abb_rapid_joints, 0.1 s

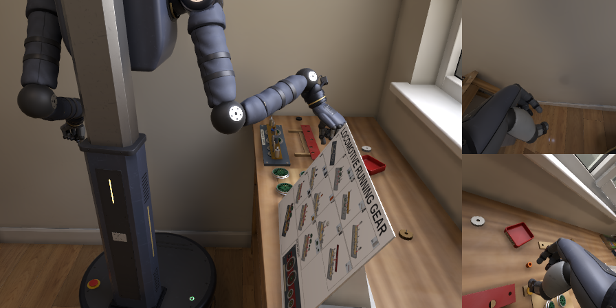R joints -29 15 53 111 -3 -91 73, 124 -630 848, 1 0 -100, -45 -89 0, 20, tips 15 22 124, 15 72 126, 7 43 74, -10 40 66, -21 39 59. L joints -46 -8 11 114 -27 -39 50, 204 317 706, 0 0 -100, -70 -72 0, 10, tips 15 -29 124, 15 -64 126, 6 -44 74, -10 -40 66, -22 -39 59. Torso joints 780. Base. Camera -1017 -492 1418, 86 14 -49, 17 -99 1
T_ROB_R: MoveAbsJ [-29.3,14.9,52.8,110.9,-3.4,-91.1,73.4], vmax, fine, tool0;
T_ROB_R: g_MoveTo 19.8;
T_ROB_R: Set_thumb [15.3,22.5,124.2];
T_ROB_R: Set_index [14.8,71.6,125.7];
T_ROB_R: Set_middle [6.7,43.0,73.6];
T_ROB_R: Set_ring [-9.9,40.1,65.8];
T_ROB_R: Set_little [-21.2,38.9,59.4];
T_ROB_L: MoveAbsJ [-45.6,-8.0,11.1,113.9,-26.9,-39.1,49.8], vmax, fine, tool0;
T_ROB_L: g_MoveTo 10.0;
T_ROB_L: Set_thumb [14.8,-29.0,124.1];
T_ROB_L: Set_index [15.0,-64.2,125.6];
T_ROB_L: Set_middle [6.0,-43.7,74.5];
T_ROB_L: Set_ring [-10.0,-40.3,66.0];
T_ROB_L: Set_little [-21.6,-38.8,59.5];
Set_torso [780.0];
Set_base [0.0,0.0,0.0];

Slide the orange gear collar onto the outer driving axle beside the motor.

T_ROB_R: MoveAbsJ [-27.5,15.9,55.1,103.8,-4.5,-89.6,76.4], vmax, fine, tool0;
T_ROB_R: g_MoveTo 20.0;
T_ROB_R: Set_thumb [15.0,22.1,124.2];
T_ROB_R: Set_index [14.4,71.1,125.7];
T_ROB_R: Set_middle [6.6,43.2,73.8];
T_ROB_R: Set_ring [-9.9,40.2,65.4];
T_ROB_R: Set_little [-20.8,39.0,59.4];
T_ROB_L: MoveAbsJ [-45.6,-7.9,11.1,114.1,-26.8,-39.3,49.7], vmax, fine, tool0;
T_ROB_L: Set_thumb [14.8,-28.5,124.2];
T_ROB_L: Set_index [15.2,-63.9,124.7];
T_ROB_L: Set_middle [5.9,-43.7,73.7];
T_ROB_L: Set_ring [-10.0,-40.3,66.1];
T_ROB_L: Set_little [-21.3,-39.1,59.0];
Set_torso [778.8];
